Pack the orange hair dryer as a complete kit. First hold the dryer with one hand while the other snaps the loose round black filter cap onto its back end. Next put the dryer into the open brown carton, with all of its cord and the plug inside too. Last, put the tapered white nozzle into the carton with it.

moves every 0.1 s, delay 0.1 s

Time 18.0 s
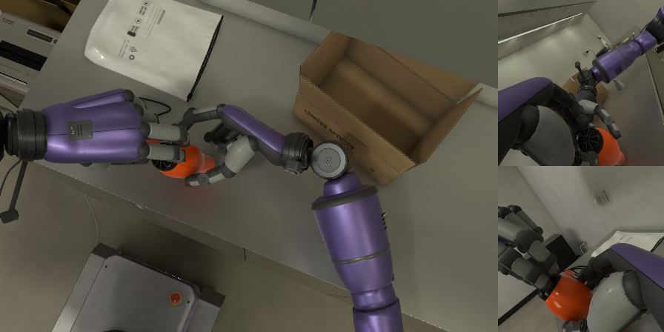C575 R466748323415538464461500592079t526530717i541637719m510633719r483575598l461573589e570745202 L455725319537591515408539491065t526464717i542374719m511373719r483426601l461429593e286691352

Ll501500505
Lr500500504l501501503
L497494497r500500503l500500503
L491480495r500500504l500500503e494487499
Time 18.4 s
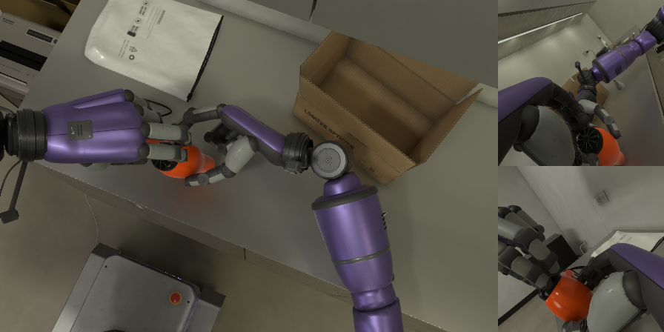C575 R466748323415538464461500592079t526530717i541637719m510633719r483575598l461573589e570745202 L454725318537591515408539491070t526467717i542370719m511370719r483428610l462430600e286690352

L483467494r500500504e487478498
L475461496l501501502e478477496
R500492498 L468463501r500501503e469479493
R503477495502502500500 L463467507l501501501e459484490
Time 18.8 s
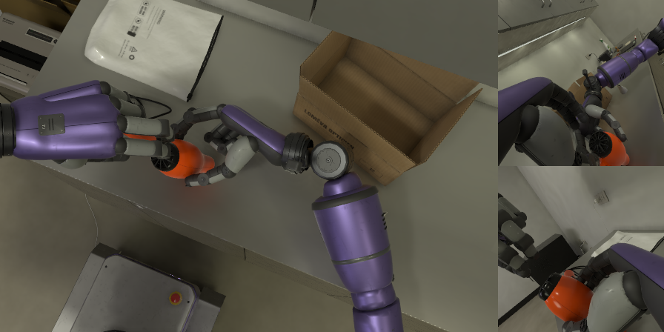C575 R466748322415537464461500592079t526530717i541637719m510633719r483575598l461573589e570745202 L446711317538591516409540491070t526467717i542370719m511370719r483428614l462430603e280682351

R506461491503502499500 L460470509r500501502l501501501e456487487
R507451489504502499500 L459471509l501501501
R507449489504502499500 L458471510
R508449488504502499500e509481501 L459472511
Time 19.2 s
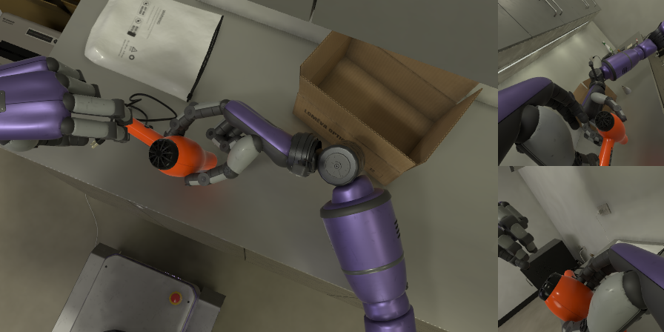C575 R469729319414541469465496593079t526530717i541637719m510633719r483575598l461573589e576737197 L426697322539591516409540492070t526467717i542370719m511370719r483429616l463431604e254673343

R508448488504502500500e508481502 L459472511
R509447488503502501500e506483504 L459471510
R510448488503502501500e506484504 L461473510
R512450488504502500500 L466476509
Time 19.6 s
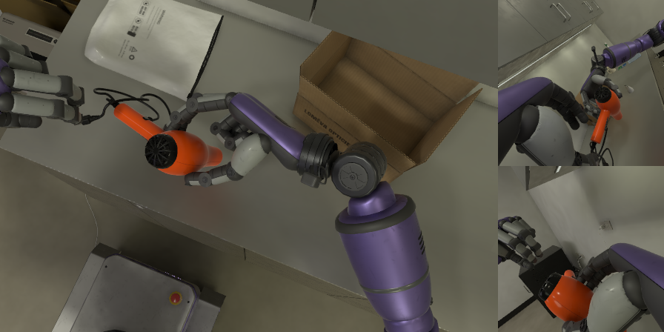C575 R472709315414544474468493595079t526530717i541637719m510633719r483575598l461573589e581729194 L411686326539591516409541492070t526467717i542370719m511370719r483429616l463432604e240671335

R514450486504502500500 L475483506
R516450485503503501500 L488491502
R518452485503504500500
R519453486503504500500e505481498 L501500500
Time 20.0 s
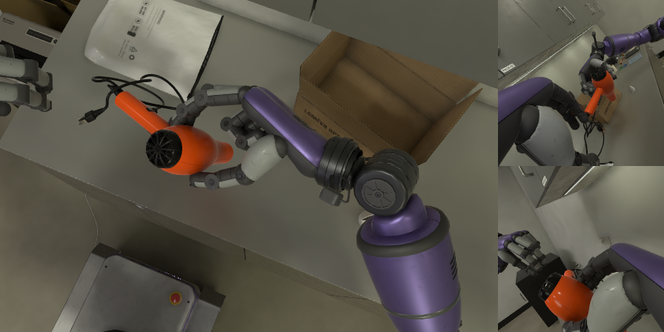C575 R480686309413547483475488596079t526530717i541637719m510633719r483575598l461573589e587716187 L402680329538591515409540491070t526467717i542370719m511370719r483429616l463432604e231670329

R518451486504503500500e505481499
R517451485504503500500
R516454485503503500500
R514459488503503500500
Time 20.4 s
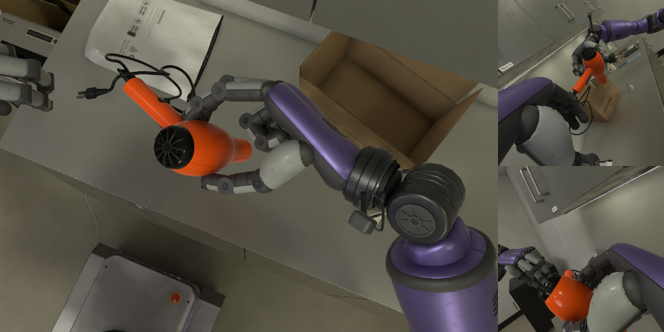C575 R487668304413549490480485597079t526530717i541637719m510633719r483575598l461573589e589708183 L402680329537591515408539491070t526467717i542370719m511370719r483429616l463432604e231670330

R510469491
R505485495501500501500
hold
hold
